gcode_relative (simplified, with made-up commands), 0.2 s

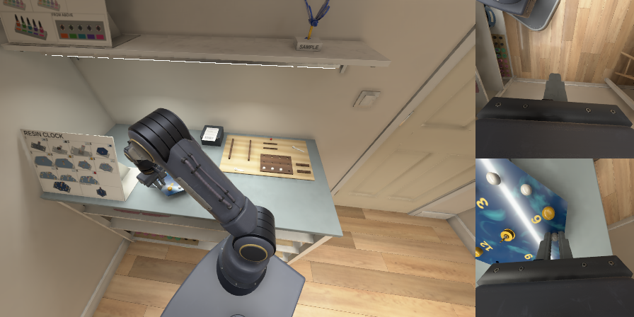R 540 -171 52, 0 0 -100, -15 99 0, 13. L 172 380 251, 1 0 -100, -48 88 0, 0. Base. Head -54 49. Camera 19 -63 686, 39 -53 -75, -81 -59 0

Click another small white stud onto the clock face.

T1 G91 G1 X0.6 Y0.5 Z1.5 A0.0 B0.0 C0.0 S0.0
T2 G91 G1 X-0.4 Y-0.1 Z0.1
